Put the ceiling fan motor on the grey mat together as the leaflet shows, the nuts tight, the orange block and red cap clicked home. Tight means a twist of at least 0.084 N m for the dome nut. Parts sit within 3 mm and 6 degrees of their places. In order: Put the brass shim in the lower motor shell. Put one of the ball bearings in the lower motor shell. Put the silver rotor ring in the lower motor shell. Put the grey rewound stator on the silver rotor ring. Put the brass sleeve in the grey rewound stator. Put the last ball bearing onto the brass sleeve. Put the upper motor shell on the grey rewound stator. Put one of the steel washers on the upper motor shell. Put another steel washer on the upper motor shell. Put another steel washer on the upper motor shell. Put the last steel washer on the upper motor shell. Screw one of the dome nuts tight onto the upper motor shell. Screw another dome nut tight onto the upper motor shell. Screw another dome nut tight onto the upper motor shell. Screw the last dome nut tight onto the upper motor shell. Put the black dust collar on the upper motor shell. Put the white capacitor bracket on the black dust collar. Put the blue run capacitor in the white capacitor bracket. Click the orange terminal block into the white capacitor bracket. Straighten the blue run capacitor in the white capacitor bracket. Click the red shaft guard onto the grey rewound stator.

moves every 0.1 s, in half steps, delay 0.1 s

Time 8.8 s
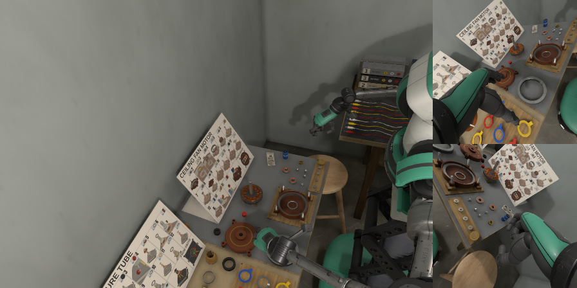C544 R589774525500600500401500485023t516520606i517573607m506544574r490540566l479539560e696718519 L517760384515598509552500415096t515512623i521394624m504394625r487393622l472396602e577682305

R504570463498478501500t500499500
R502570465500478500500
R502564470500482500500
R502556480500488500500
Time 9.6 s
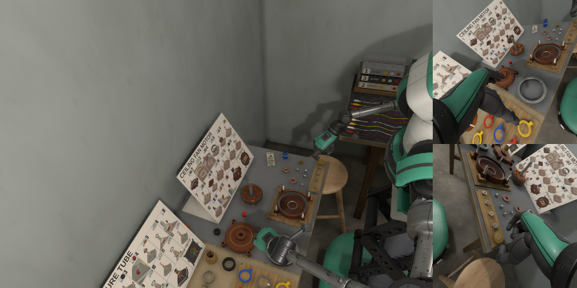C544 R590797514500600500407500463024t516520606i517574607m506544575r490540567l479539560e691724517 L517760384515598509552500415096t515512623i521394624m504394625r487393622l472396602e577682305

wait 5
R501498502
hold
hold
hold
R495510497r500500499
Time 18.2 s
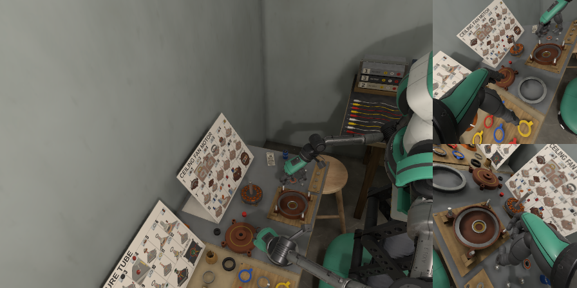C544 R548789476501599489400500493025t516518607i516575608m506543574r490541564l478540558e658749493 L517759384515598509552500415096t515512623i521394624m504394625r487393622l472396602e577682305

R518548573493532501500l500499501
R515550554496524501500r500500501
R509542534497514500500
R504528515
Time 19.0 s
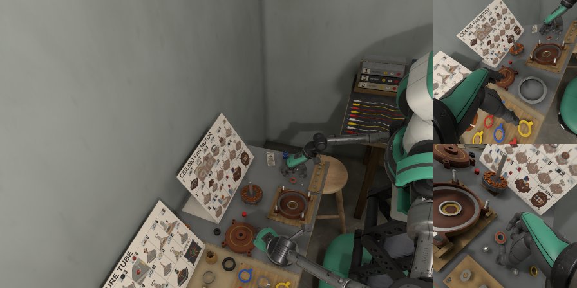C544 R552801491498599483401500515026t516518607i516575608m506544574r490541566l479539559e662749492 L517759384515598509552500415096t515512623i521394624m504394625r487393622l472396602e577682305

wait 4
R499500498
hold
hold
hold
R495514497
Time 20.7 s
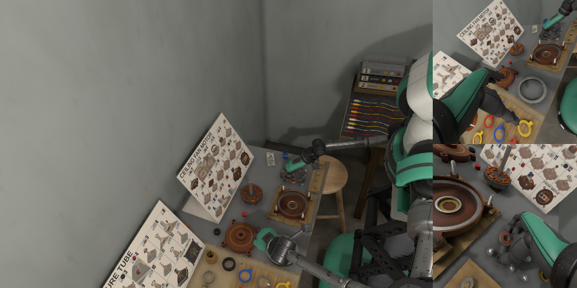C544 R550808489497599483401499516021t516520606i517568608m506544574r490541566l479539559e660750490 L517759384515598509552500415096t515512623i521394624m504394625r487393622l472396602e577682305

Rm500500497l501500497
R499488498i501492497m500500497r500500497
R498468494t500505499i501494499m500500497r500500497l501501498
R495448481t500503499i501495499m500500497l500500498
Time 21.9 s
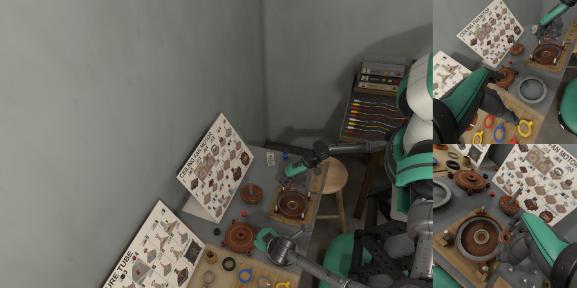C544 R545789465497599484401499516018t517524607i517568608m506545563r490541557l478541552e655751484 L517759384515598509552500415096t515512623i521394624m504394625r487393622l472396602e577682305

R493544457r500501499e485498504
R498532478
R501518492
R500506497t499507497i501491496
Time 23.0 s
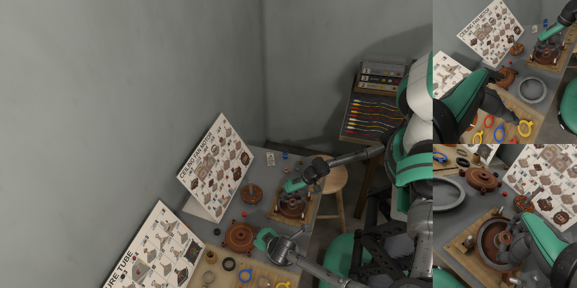C544 R543799454497599483401499516018t517524607i517569608m506545563r490543556l478542551e652751484 L517759384515598509552500415096t515512623i521394624m504394625r487393622l472396602e577682305

R501502502
R501506502
R501508502
R500508500501498502500
R502510499
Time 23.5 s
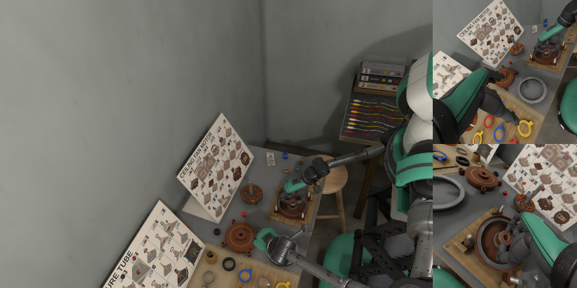C544 R544800454497599483401499516018t517524607i517569608m506545564r489543557l478542551e652751484 L517759384515598509552500415096t515512623i521394624m504394625r487393622l472396602e577682305

R502510499
R500510500
R500508500
R500508500
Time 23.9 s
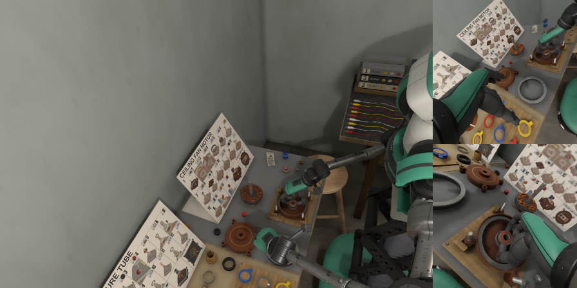C544 R544802454496599484401499515018t517524607i517569608m506545564r489543557l478542551e652751484 L517759384515598509552500415096t515512623i521394624m504394625r487393622l472396602e577682305

R500510500
R500510500
R500500500
Rt499503499i501493497r500500499
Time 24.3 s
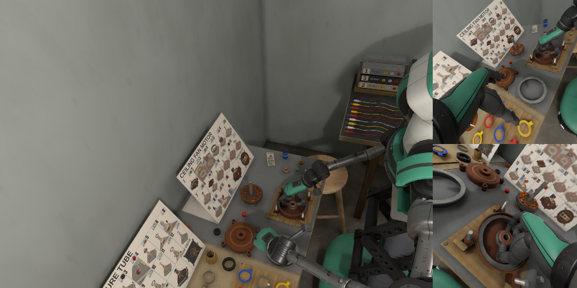C544 R544804454496599484401498515018t517524606i517569608m506545564r489543557l478542551e652751483 L517759384515598509552500415096t515512623i521394624m504394625r487393622l472396602e577682305

Rm500500499
Rr500501499
hold
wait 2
Lt500502499i500497499m500499500
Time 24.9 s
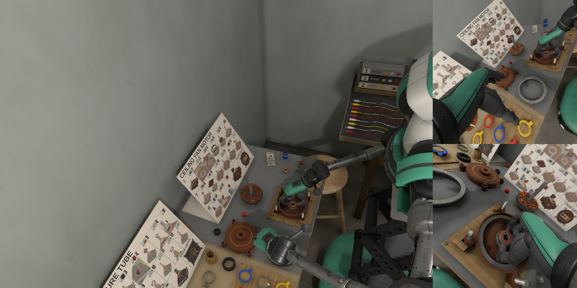C544 R544804454496599484401499515018t517524607i517569608m506545563r490543556l478542551e652751483 L517759384515598509552500415096t515512623i521394624m504394625r487393622l472396602e577682305

Lt500508496i500490495m500494497r500497499l500499499
Lt500516491i500483489m500487492r500490494l499494496
Lt500519486i500480485m500480486r500486491l498487490
Lt498515488m500486489r500481485l498484486
Lt499509492i500492492m500491492r500486489l498486486
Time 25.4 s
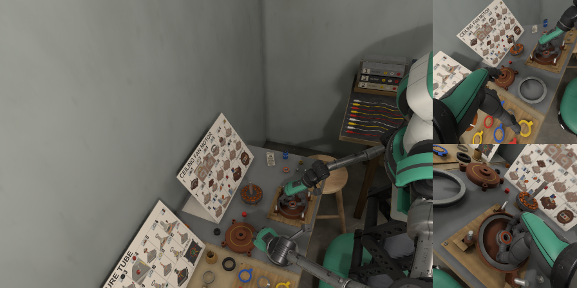C544 R544804454496599484401499515018t517524607i517569608m506545563r490543556l478542551e652751483 L517759384515598509552500415096t515531612i521375612m504377615r487381614l471387596e577682305

Lt500504497i500497497m500495496r500491493l499491490
Lt501502498m500496497
R501500502 Lt501499500i500501501m500501501r500501501l501500500
R501498502t500501500i501497499 L506512508498498501500t500495504i500505504m500505504r500505504
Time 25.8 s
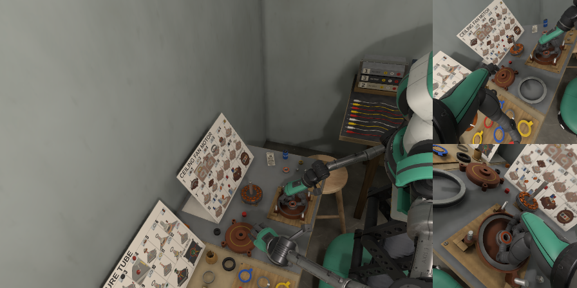C544 R544804454496599484401499515018t517524607i517569608m506545563r490543556l478542551e652751483 L517759384515598509552500415096t515536607i521371607m504370609r487370605l470378587e577682305

Rt500499500i500501500 L512528518498498504500i500505504
L519548531496496508500
R500498500t500498500i500502500 L525564541493494511500t500498501
R500480503t500497500i500502500 L530572547493494511500t500502498i500499500
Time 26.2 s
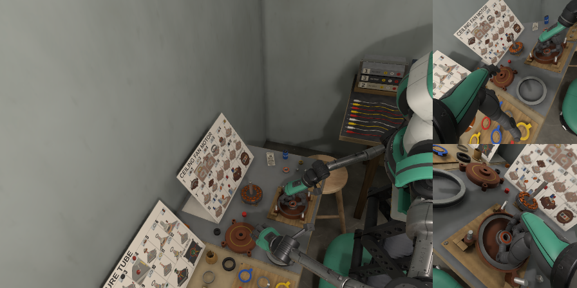C544 R544804454496599484401499515020t517523607i517570608m506545563r490543556l478542551e652751483 L519765387512599507554500416096t515532610i521375611m504375613r487374609l471379588e576683306

R501456507t499497500i499503500 L532574549493496511500t500499501i500500501
R505438529500502500500i499503500m500499502r500499502l500499501 L530572547493494511500t500492505i500505503m500503501
R510430554m500499506r500498503l500498504 L529570546493494511500t500501499i500501500m500499500
R515428573499502498500i500501499r500498507l501497504 L523560535498496510500t500503498i500499499m500499500
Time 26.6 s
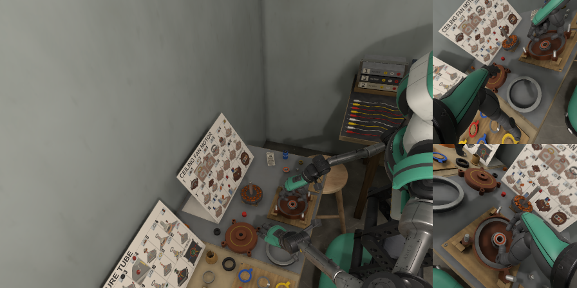C544 R544796457496599484401498516024t516519607i516573608m506545563r490543556l478542551e653751486 L525781397505600502558499418096t515530612i521377613m504376613r487374609l471379589e568689312

R517428581499502498500t500501499m500500506r500500504l501499505 L513548520498498507500t500503499
R516428584500504500500t500501500m500500506r500500503 L503530507
R516430584r500500502l501500503 L500516503
R518432583499502498500m500500503r500500502
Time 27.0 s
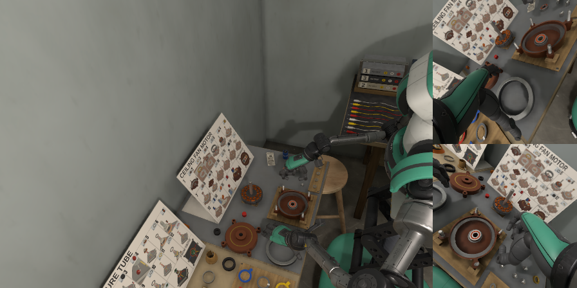C544 R548780474495599484402498518024t516520606i516574607m506544571r490541562l478539557e657748496 L528792402500600500559500419096t515531611i521376612m504375613r487374609l471379589e565696316

R519432585499502498500r500500502l500500502
R527440588
R537450591499504498500r500499501l500500501
R548464592r500499501
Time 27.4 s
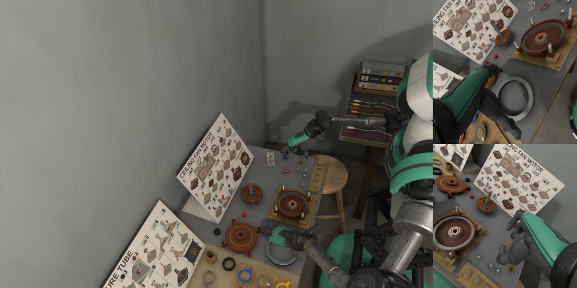C544 R552766492495598483402499519024t516520607i516574607m506544574r490541565l478539559e660742507 L527793402500600500559500419096t515531612i521376612m504375613r487374609l471379589e565697317

R555476591502504499500
R563488588
R567496587499502498500
R566500585499502498500
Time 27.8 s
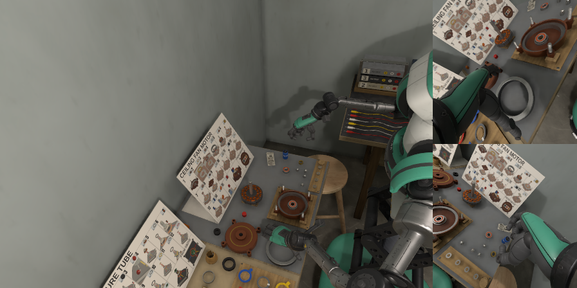C544 R564760512495599484402499522024t516520607i516574607m506544574r490540566l478539559e673735515 L527793402500600500559500419096t515531612i521376612m504375613r487374609l471379589e565697317

R562500581
R550500562502502499500
R535500544
R519500523
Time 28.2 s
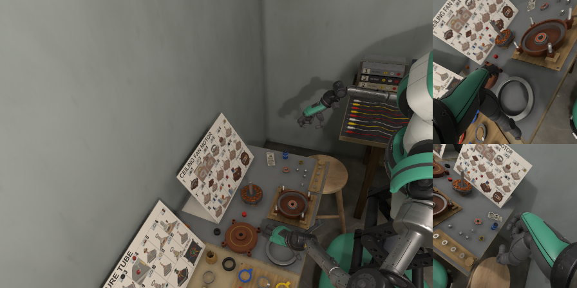C544 R578760529495598483403499523024t516520607i516574607m506544574r490540566l478539559e686728516 L527793402500600500559500419096t515531612i521376612m504375613r487374609l471379589e565697317

R506500508
R501500502
hold
R500500500
L498512501
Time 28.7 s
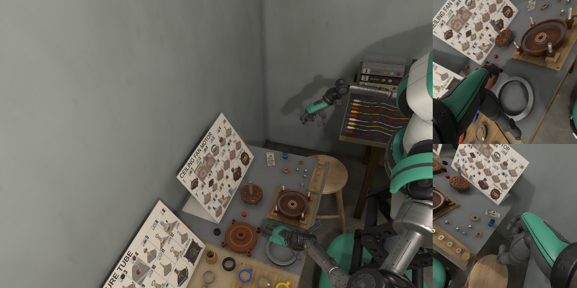C544 R580760531496599483403500523024t516520607i516574607m506544574r490540566l478539559e687728516 L527793402500600500559500419096t515531612i521376612m504375613r487374609l471379589e565697317

L497530505500498500500
L497540505
L498538504
L498534501
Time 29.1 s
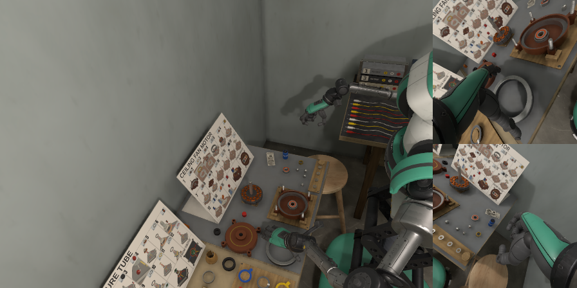C544 R580761531496599483403500523024t516520607i516574607m506544574r490540566l478539559e687728516 L527798403500600500560500420096t515531612i521376612m504375613r487374609l471379589e564700319

L500530500501500502500e494514512
L500520500
hold
hold
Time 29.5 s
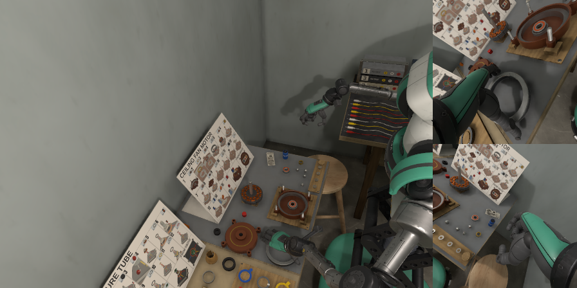C544 R579761531496599483403500523024t516520607i516574607m506544574r490540566l478539559e687728516 L527804403500600500560501420096t515531612i521376612m504375613r487374609l471379589e563703321

Li500501501m500501501r500501501l501502502
Lt500496503i500505504m500505504r500505504l501505505
Ll501505505
Li500505504m500505504r500505504l500505505
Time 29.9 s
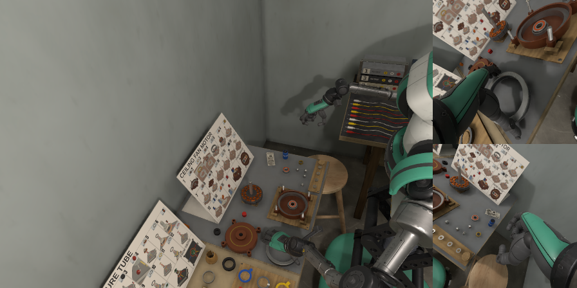C544 R579760531496599483403500523024t516520607i516574607m506544574r490540566l478539559e687728516 L526804403500600500560501420096t515529613i521378614m504378616r487377612l472383593e563703321

Lt500498502i500505504m500505504r500505504l500505504
Lt500498501i500505504m500505504r500505504l500505504
Lt500497501i500502500m500506503r500506504l500504503
Lt500496502i500501500m500501500r500506504l500505503
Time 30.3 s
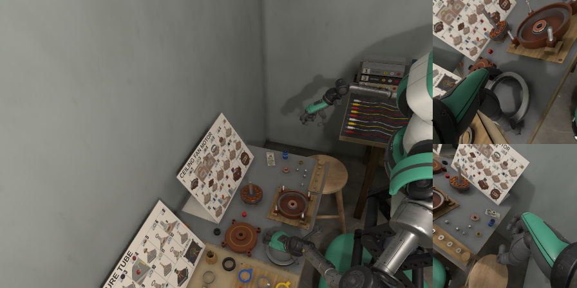C544 R579761531496599483403500523024t516520607i516574607m506544574r490540566l478539559e687728516 L526804403499600501560501420096t515525616i521383618m504383620r488384617l472390598e563703321

L502502499t500496502i500503501m500502500r500506503
Lt500492503i500508504m500505501
Lt500484505i500514505m500509502r500505501
Lt500479506i499517506m500511503r500506502
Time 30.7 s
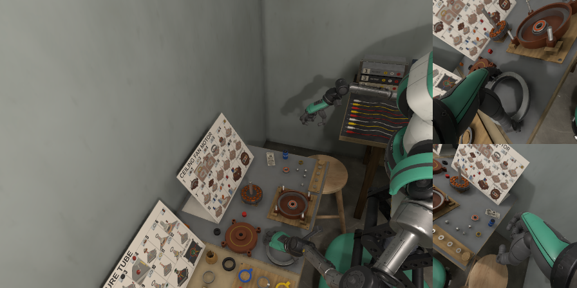C544 R580760531496599483403500523024t516520607i516574607m506544574r490540566l478539559e687728516 L527804403499600500560501420096t516522617i521384618m504384620r487388619l472394600e563703321

Li499516506r501505501
Lt498480506r501504501
hold
Lr501503501
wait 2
L501484502
L502460506
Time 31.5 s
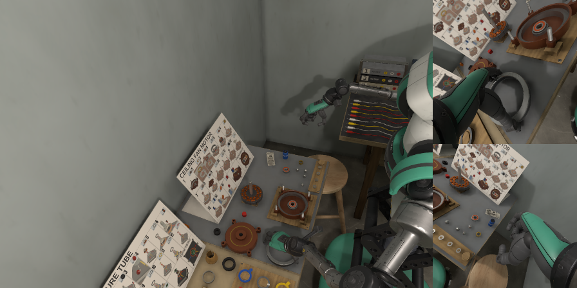C544 R580761531496599483403500523024t516520607i516574607m506544574r490540566l478539559e687728516 L527804403500600500560501420096t516522618i521385619m503385621r487388619l472394600e563703321

L509442534500496500500t497480505m501510502r501504501
L523436564500492500500
L533440586500490500500
L537446594500488500500
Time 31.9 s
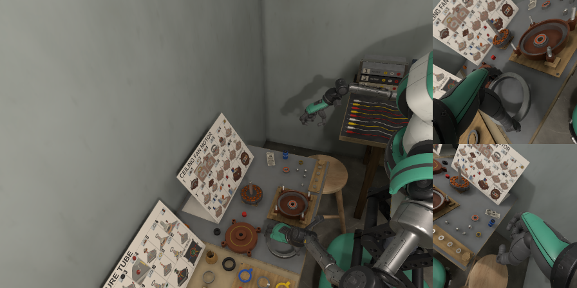C544 R579760531496599484403500523024t516520607i516574607m506544574r490540566l478539559e687728516 L529795410500600500562500422096t515522618i521385619m504385621r487388619l472394600e562701321

L536450596500486500500
L536452596501488502500e469526563
L539460597501488502500t497481505e468528575
L539470600500488500500e472536587
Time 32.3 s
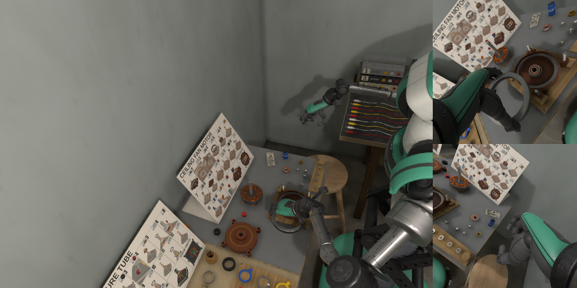C544 R579760531496599483403500523024t516520607i516574607m506544574r490540566l478539559e687728516 L537785430500600500569500428096t515522618i521385619m504385621r487388619l472394600e556707332

L539490597500488500500e481544595
L537506594500486500500e492544599
Re498506494 L527528566500488500500e503540574
L513546528501494502500e510530538
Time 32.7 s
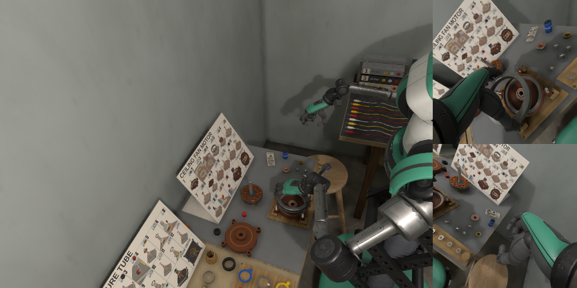C544 R579761531496599483403500523024t516520607i516574607m506544574r490540566l478539559e687728516 L545783451500600500576500435096t515522618i521385619m504385621r487388619l472394600e552716351

L504544502
L500522497t497482505
L499504498500500500500
hold
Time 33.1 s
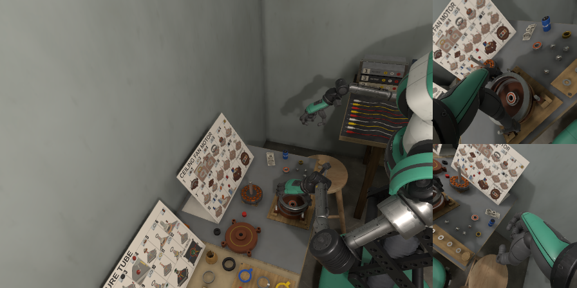C544 R579760531496599483403500523024t516520607i516574607m506544574r490540566l478539559e686729516 L546791455500600501578500437096t515522618i521385619m504385621r488388619l472394600e554720357

hold
hold
hold
hold
hold
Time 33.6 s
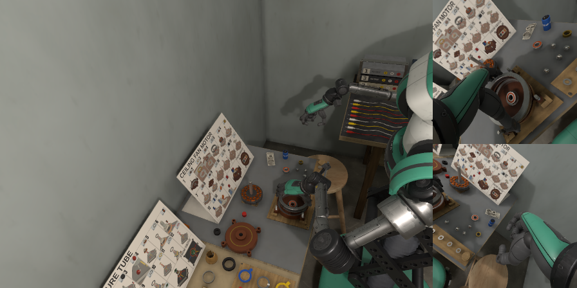C544 R579761531496599483403500523024t516520607i516574607m506544574r490540566l478539559e686729516 L546791454500600500578500438096t515522618i521385619m504385621r488388619l472394600e554721357

L500498500t497483505r501505502
L499500498503498500500
L496504498504500499500
L495506497504500499500
L496506498504500499500
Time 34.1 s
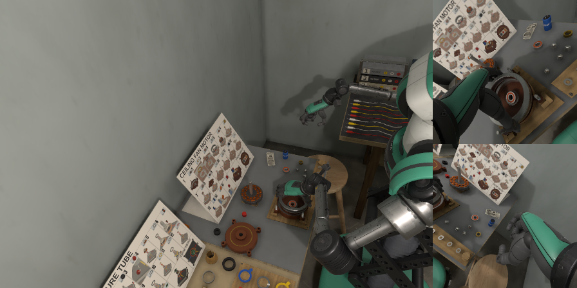C544 R579761531496599483403500523024t516520607i516574607m506544574r490540566l478539559e686729516 L546792454500600502578501438096t515522618i521385619m504385621r488389619l472394600e554721356

L497504500503500497500
L497504500503500497500
L497506500
L499508498
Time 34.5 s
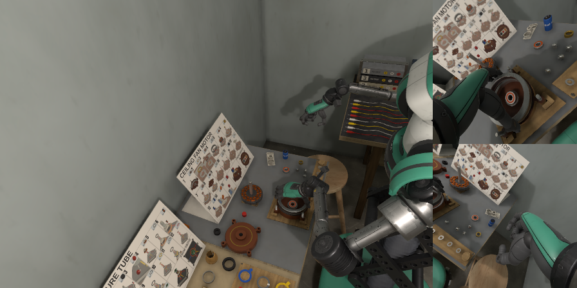C544 R579761531496599483403500523024t516520607i516574607m506544574r490540566l478539559e686729516 L545794454502600504578501438096t515522618i521385619m504385621r488389619l472394600e555721355

L500508500
L502508499
L502508499t498484504i498514504m501511502r501506502
L502508499
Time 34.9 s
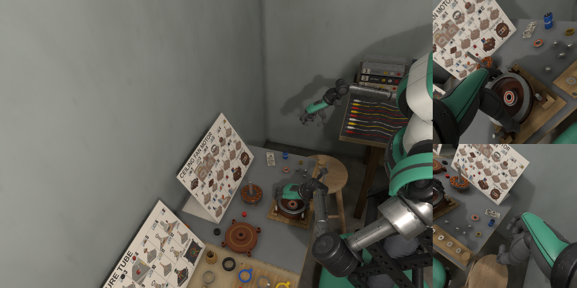C544 R579761531496599483403500523024t516520607i516574607m506544574r490540566l478539559e687729516 L545796454502600505578502438096t515522618i522385619m504385621r488389619l472394600e555722355

L500508500
L500506500
L500496500500500500500
hold
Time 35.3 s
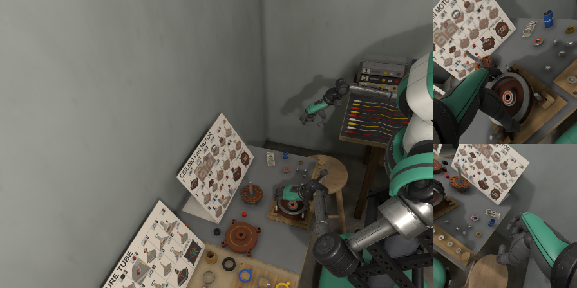C544 R580760531496599483403500523024t516520607i516574607m506544574r490540566l478539559e686729516 L544798454501600505578502438096t515522618i521385619m504385621r488389619l472394600e556723355

hold
hold
hold
hold
L500474497
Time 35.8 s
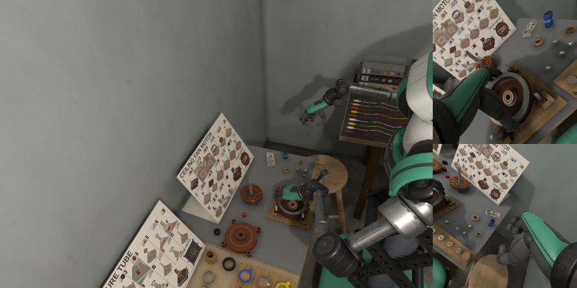C544 R579761531496599483403500523024t516520607i516574607m506544574r490540566l478539559e686729516 L544797454501600505578502438096t515522618i521385619m504385621r488389620l472394600e556723355

L498448491
L489430473
L480430449
L471446429e496450428
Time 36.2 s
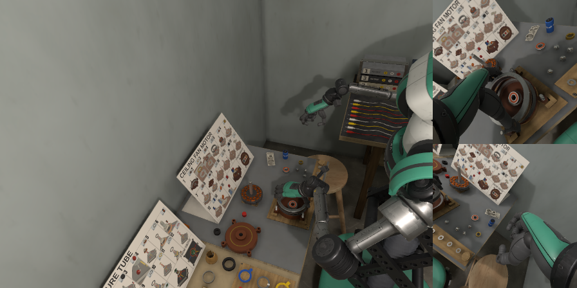C544 R579761531496599483403500523024t516520607i516574607m506544574r490540566l478539559e686729516 L544789452501600505578502438096t516522618i521385619m504385621r488389620l472394600e555719351

L465470412t496486504i498515505m501512503e506450418
L464496404e518456417
L465512402e525462423
L467518408
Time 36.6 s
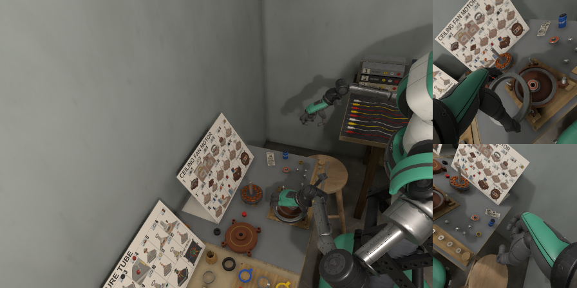C544 R579761531496599483403500523024t516520607i516574607m506544574r490540566l478539559e686729516 L537782434501600505578502438096t515523618i521386619m504386621r488389620l472394600e556710334

L469518417
L477512436
R497500497t501503499i500497500 L485506458
R484500480502500499500t502509499i501492500 L492502481
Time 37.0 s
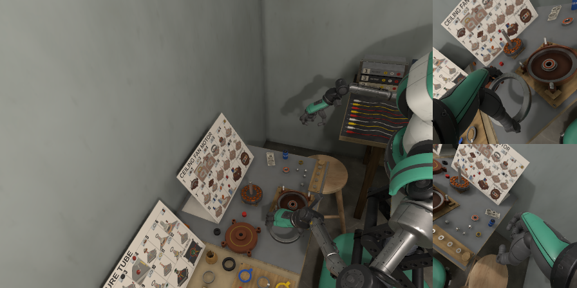C544 R579760531496599483403500523024t516520607i516574607m506544574r490540566l478539559e686729516 L531786417501600505578502438096t515523618i521386619m504386621r488390620l472394600e562703322

R466500461504500499500t501512500i501488501 L498498494
R450500440507502499500i502488500
R437500425507502499500i501495500
R434500417509500498500t500503500i500495500
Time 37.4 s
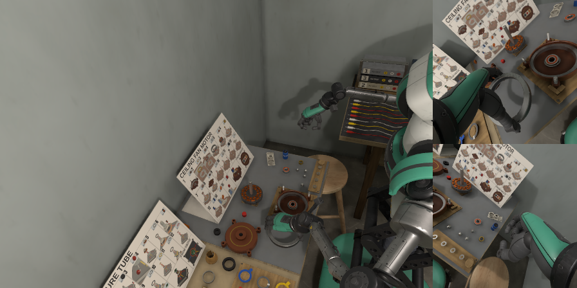C544 R573761524497599486403500524007t517531607i518563608m506544574r490540566l478539559e681731517 L530787414501600505578502438096t515523618i521386619m504386621r488390620l472394600e563702321

R435504416509500498500t501503500i500499500
R440514415509502498500t500496499i500495499
R447526415509502498500t500498500i500498500
R460538414509502498500t500500499i500499500
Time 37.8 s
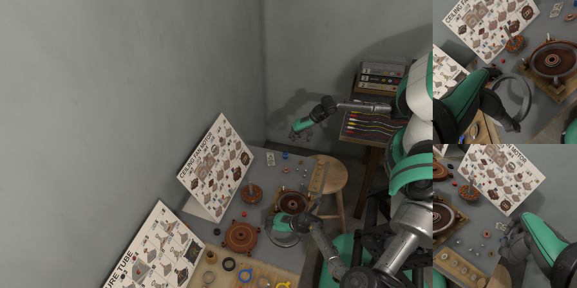C544 R559762506499600493403500525002t518534607i518559608m506544574r490540566l478539559e665738514 L530787414501600505578502438096t515523618i521386619m504386621r488390620l472394600e563702321

R470548414507500499500t501504498i501497498m500500499r500500499l501500499
R476558416507500499500t500501500i500500499m500500501r500500501l501500500
R482564420509502498500t500501500i500499499m500500501
R486568422509502498500t500504499i500497499m500500498r500500499l500500499
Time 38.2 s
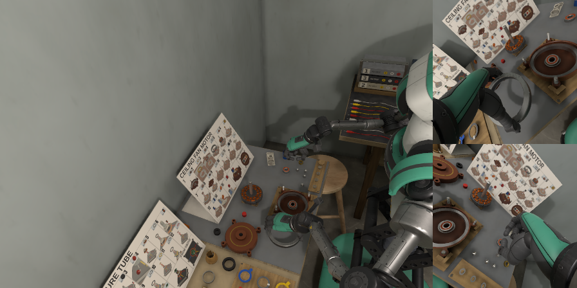C544 R551772488500600499403500526000t518535605i519556607m506544574r490540565l479539559e656744504 L530787414501600505578502438096t515523618i521386619m504386621r488390620l472394600e563703321

R487568420507500499500t500501500i500500501m500500499r501500500l500500501
R487566420507500499500t500503499i500498499m500500499r500500499l500500499
R487564426509502498500t500500501i500503501m500500502r500500501l500500501
R491556443507500499500
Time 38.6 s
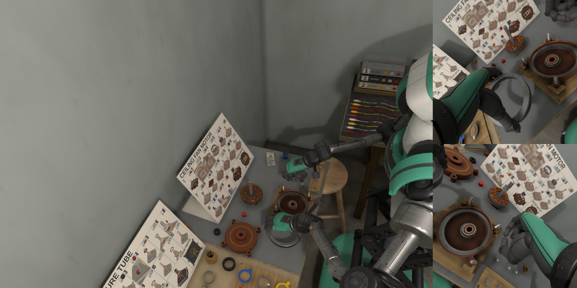C544 R548789469502600506404500527000t518537605i519555607m506544573r490540565l479539559e650750490 L530787414501600505578502438096t515523618i521386619m504386621r488390620l472394600e563703321

R495548465
R499532483 Lt498485504
R502514496
R501504502
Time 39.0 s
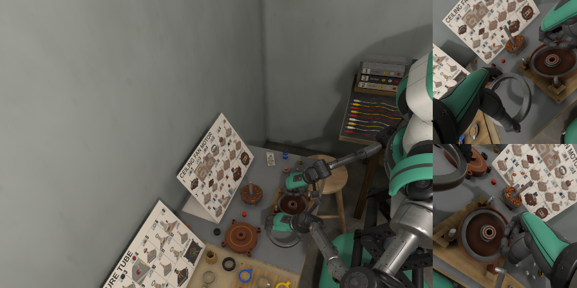C544 R546797463502600509404500527000t518537606i519558607m506544575r490540566l479539560e649751486 L530787414501600505578502438096t515523618i521386619m504386621r488390620l472394600e563703321

R501500502500502500500
hold
R500498500
hold
